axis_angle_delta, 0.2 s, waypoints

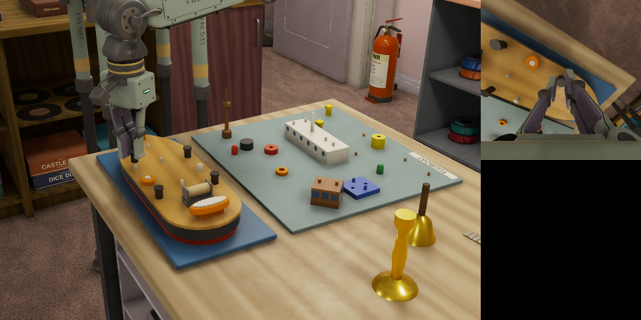R 639 -292 98, 0 0 -100, -90 -44 0, 14. Base. Camera 1593 -656 587, -75 47 -46, 53 85 0

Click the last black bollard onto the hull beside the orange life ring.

position: 0.0 0.0 -0.3; gripper: 0.8
base: 0.0 0.0 0.0
